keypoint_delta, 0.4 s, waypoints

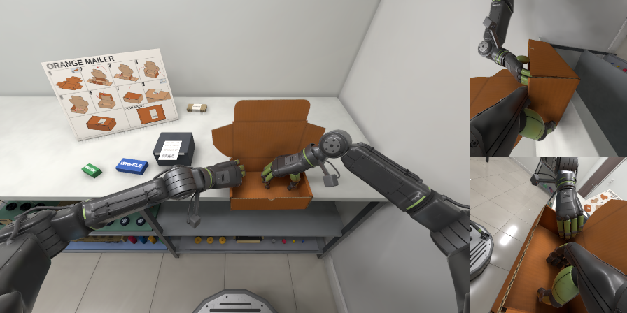R 145 520 353, -1 100 0, -99 -1 16, 55, tips 13 13 124, 21 84 126, 4 84 125, -13 85 122, -27 87 110. L -13 512 386, 6 72 69, -100 10 -2, 9, tips 13 -35 124, 20 -58 125, 4 -60 126, -13 -62 121, -28 -62 109. Base. Head 0 47. Camera 1337, 0 73 68, 100 0 0

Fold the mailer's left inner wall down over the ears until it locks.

R502512499505498496497500497t502498501i500499499m500500500r500499500 L496512501493504501538490502t502512500i501488500m500490500r500491501l500491500 B500500500
